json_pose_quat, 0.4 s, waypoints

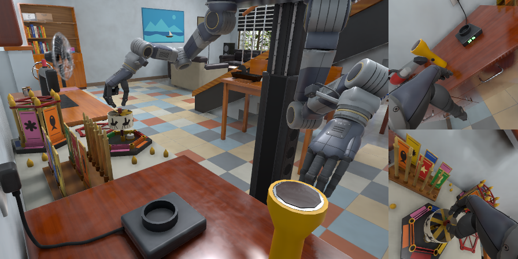R 487 -357 927, 0 -3 -100, 99 -17 1, 22, tips 15 28 124, 24 65 125, 7 66 126, -10 40 66, -22 41 58. L 350 379 894, 0 0 -100, -100 0 0, 96, tips 15 12 123, 21 -106 124, 4 -106 125, -13 -107 122, -28 -104 102. Base. Camera 829 547 1181, -59 -72 -37, -78 63 1
{"right": {"position": [0.487, -0.357, 0.927], "rotation": [0.012, 0.764, 0.645, -0.008], "gripper": 0.022, "thumb": [0.015, 0.028, 0.124], "index": [0.024, 0.065, 0.125], "middle": [0.007, 0.066, 0.126], "ring": [-0.010, 0.040, 0.066], "little": [-0.022, 0.041, 0.058]}, "left": {"position": [0.350, 0.379, 0.894], "rotation": [0.000, 0.707, -0.707, -0.001], "gripper": 0.096, "thumb": [0.015, 0.012, 0.123], "index": [0.021, -0.106, 0.124], "middle": [0.004, -0.106, 0.125], "ring": [-0.013, -0.107, 0.122], "little": [-0.028, -0.104, 0.102]}, "base": [0.000, 0.000, 0.000]}

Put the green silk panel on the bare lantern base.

{"right": {"position": [0.552, -0.346, 0.957], "rotation": [0.018, 0.748, 0.664, 0.000], "gripper": 0.013, "thumb": [0.015, 0.035, 0.123], "index": [0.024, 0.061, 0.124], "middle": [0.007, 0.063, 0.125], "ring": [-0.010, 0.040, 0.064], "little": [-0.021, 0.040, 0.058]}, "left": {"position": [0.351, 0.379, 0.894]}}
